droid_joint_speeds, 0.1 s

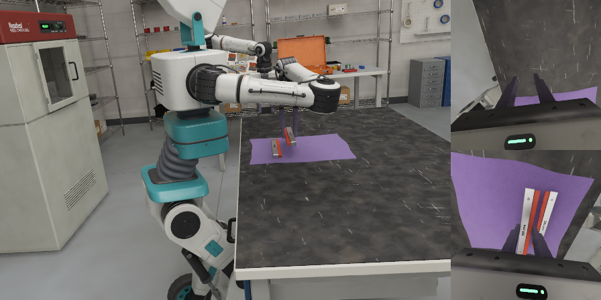R joints 79 32 -76 118 -98 92 17, 385 -56 203, 7 16 -98, -92 39 0, 33. L joints 118 49 -116 111 -74 80 -56, 424 224 242, 0 0 -100, 92 -40 0, 44. Torso joints 304. Base. Camera -248 -1267 606, 28 91 -31, 94 -32 -9

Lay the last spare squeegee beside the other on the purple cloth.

[-0.01, -0.01, -0.01, 0.03, -0.02, 0.00, 0.03, 0.82, 0.00, 0.00, 0.00, 0.00, 0.00, 0.00, 0.00, 0.66, 0.000, 0.000, 0.000, 0.00]
